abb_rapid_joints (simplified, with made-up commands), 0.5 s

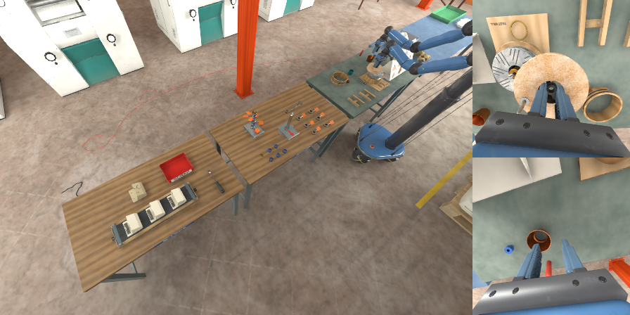R joints 31 35 65 0 -99 2, 558 -503 147, 0 0 -100, 55 84 0, 41. L joints -37 39 66 0 -105 -7, 541 -131 200, 0 0 -100, 69 72 0, 20. Torso joints 829. Base. Camera 1032 2100 1446, 21 -45 -87, -90 -44 1
T_ROB_R: MoveAbsJ [31.0,34.6,65.0,-0.1,-99.3,2.3], v10, fine, tool0;
T_ROB_R: g_MoveTo 40.9;
T_ROB_L: MoveAbsJ [-36.9,39.5,65.7,0.1,-105.3,-6.6], v10, fine, tool0;
T_ROB_L: g_MoveTo 19.7;
Set_torso [829.1];
Set_base [0.0,0.0,0.0];

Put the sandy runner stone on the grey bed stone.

T_ROB_R: MoveAbsJ [30.9,34.4,65.3,-0.1,-99.4,2.3], v10, fine, tool0;
T_ROB_L: MoveAbsJ [-46.8,41.3,62.4,-0.2,-103.6,-11.3], v300, fine, tool0;
T_ROB_L: g_MoveTo 27.0;
Set_base [-0.1,0.1,0.0];
